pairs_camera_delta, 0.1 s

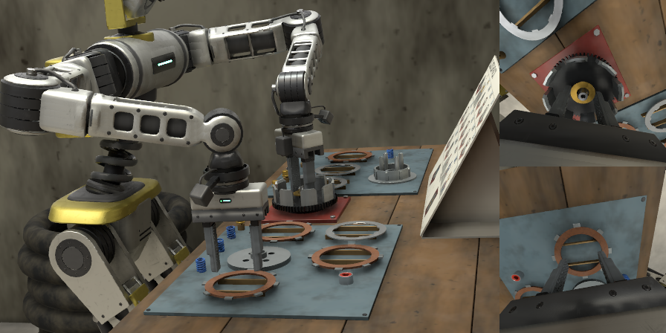R -21 149 1288, 10 97 22, -97 5 22, 56. L 108 44 1694, 10 97 22, 47 15 -87, 43. Base. Camera 471, -10 -97 -22

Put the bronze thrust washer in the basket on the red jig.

L: position x=+1 y=+5 z=+1 grip=-3
